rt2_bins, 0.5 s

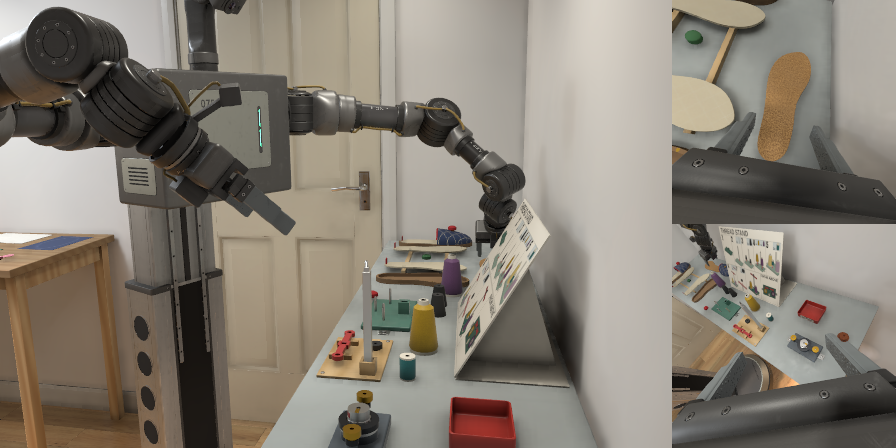R 556 -324 345, 22 71 -67, 94 -34 -5, 110. L 414 712 69, -28 59 -76, 90 43 0, 76. Base. Camera 1089 -826 464, -62 76 -18, 78 63 -3

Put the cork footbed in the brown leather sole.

0 128 128 128 128 128 128 0 128 128 124 128 128 130 79 128 128 128
